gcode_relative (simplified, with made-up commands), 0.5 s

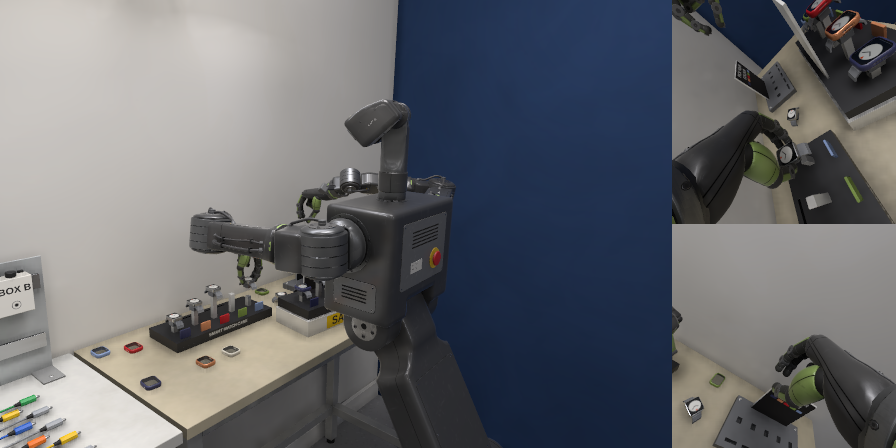R 538 -311 286, 37 0 -93, 93 0 37, 16, tips 15 31 125, 24 62 125, 6 62 125, -10 40 66, -22 39 59. L 571 -79 120, 10 -2 -100, 0 100 -2, 28, tips 15 -25 124, 24 -67 126, 6 -68 125, -10 -43 56, -22 -42 51. Base. Camera -532 947 657, 58 -78 -23, -80 -60 3

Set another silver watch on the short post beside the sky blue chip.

T1 G91 G1 X0.0 Y0.0 Z0.0 A0.0 B0.0 C0.0 S16.1
T2 G91 G1 X1.2 Y0.0 Z-19.6 A-0.4 B-0.2 C-1.3 S13.4
